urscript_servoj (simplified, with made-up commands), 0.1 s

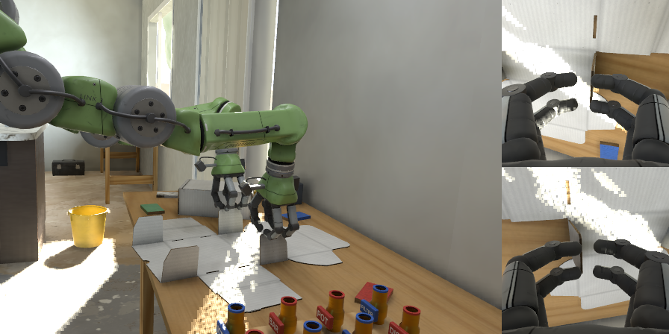R joints -11 30 37 27 157 109 59, 641 -40 64, 4 21 -98, -12 97 20, 12, tips 18 -11 127, 18 17 131, -18 17 131, -18 -13 129. L joints 0 22 31 50 148 124 54, 620 151 65, 5 -20 -98, -10 97 -21, 14, tips 18 13 128, 18 -17 131, -18 -17 131, -18 14 129. Torso joints 759. Base. Camera 213 -852 372, 41 90 -17, 91 -40 6
right: servoj([-0.1885, 0.5184, 0.6539, 0.4648, 2.7327, 1.8952, 1.0376])
right: rq_move(230)
right: set_thumb([0.018, -0.011, 0.127])
right: set_index([0.018, 0.017, 0.131])
right: set_middle([-0.018, 0.017, 0.131])
right: set_ring([-0.018, -0.013, 0.129])
left: servoj([0.0076, 0.3840, 0.5497, 0.8674, 2.5906, 2.1700, 0.9512])
left: rq_move(226)
left: set_thumb([0.018, 0.013, 0.128])
left: set_index([0.018, -0.017, 0.131])
left: set_middle([-0.018, -0.017, 0.131])
left: set_ring([-0.018, 0.014, 0.129])
set_torso([0.759])
set_base([0.000, 0.000, 0.0000])

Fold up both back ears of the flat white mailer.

right: servoj([-0.2384, 0.4377, 0.6447, 0.5513, 2.7765, 1.7818, 1.1258])
right: rq_move(223)
right: set_thumb([0.018, -0.015, 0.131])
right: set_index([0.018, 0.018, 0.131])
right: set_ring([-0.018, -0.016, 0.130])
left: servoj([-0.0185, 0.3598, 0.5510, 0.9040, 2.6032, 2.1421, 0.9900])
left: rq_move(224)
left: set_thumb([0.018, 0.014, 0.130])
left: set_ring([-0.018, 0.014, 0.130])
set_base([0.000, 0.000, -0.0004])
